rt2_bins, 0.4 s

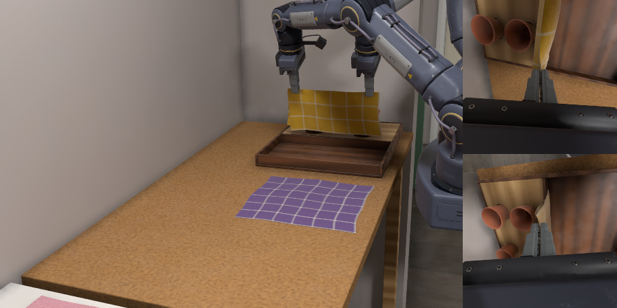R 333 -185 189, 0 -30 -95, 1 95 -30, 2. L 549 -186 188, 0 -29 -96, 1 96 -29, 2. Base. Camera 83 1416 550, 37 -87 -32, -93 -38 -5

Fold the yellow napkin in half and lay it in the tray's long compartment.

0 128 128 128 128 128 128 244 128 128 128 128 128 128 255 128 128 128
